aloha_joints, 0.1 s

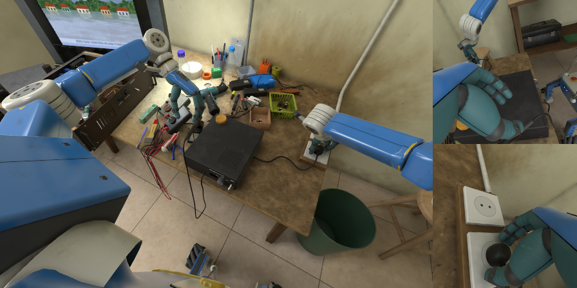R joints 72 29 -86 65 -133 78 -71, 689 -134 628, 0 0 -100, 68 -73 0, 51, tips 15 14 125, 24 79 126, 6 80 126. L joints 44 65 -37 76 119 -94 -52, 510 315 775, -42 -11 -90, -24 97 -1, 40, tips 15 -19 124, 24 -75 126, 7 -74 126. Torso joints 428. Base. Camera 123 33 1213, 57 26 -78, 41 -91 0
[0.767, 1.141, -0.645, 1.322, 2.081, -1.634, -0.913, 0.42, 0.015, -0.019, 0.124, 0.024, -0.075, 0.126, 0.007, -0.074, 0.126, 1.260, 0.503, -1.501, 1.135, -2.314, 1.364, -1.241, 0.53, 0.015, 0.014, 0.125, 0.024, 0.079, 0.126, 0.006, 0.080, 0.126, 0.428, 0.000, 0.000, 0.000]

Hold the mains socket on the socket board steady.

[0.770, 1.167, -0.647, 1.354, 2.109, -1.631, -0.890, 0.42, 0.015, -0.018, 0.124, 0.024, -0.075, 0.125, 0.007, -0.074, 0.126, 1.256, 0.498, -1.503, 1.125, -2.316, 1.357, -1.242, 0.52, 0.015, 0.014, 0.125, 0.024, 0.079, 0.126, 0.006, 0.080, 0.126, 0.428, 0.000, 0.000, 0.000]
